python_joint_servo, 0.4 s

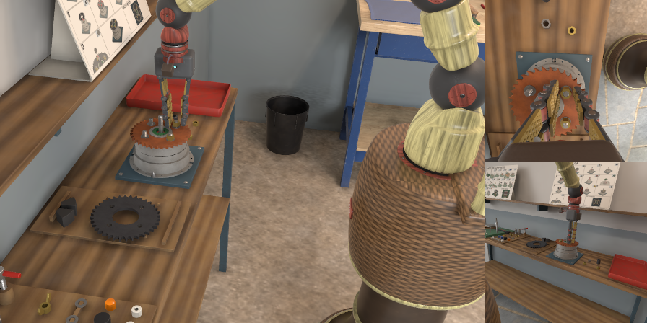R joints 7 26 28 75 2 51 78, 659 -48 126, -1 0 -100, -100 -7 1, 24. Torso joints 247. Base. Camera 373 1166 800, 7 -84 -54, -99 -12 6
arm.servo_j([0.126, 0.462, 0.489, 1.316, 0.028, 0.895, 1.357])
arm.gripper.move(0.024)
torso.move(0.247)
base.move(0.000, 0.000, 0.000)

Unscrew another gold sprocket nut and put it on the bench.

arm.servo_j([0.127, 0.459, 0.491, 1.319, 0.031, 0.891, 1.951])
arm.gripper.move(0.011)
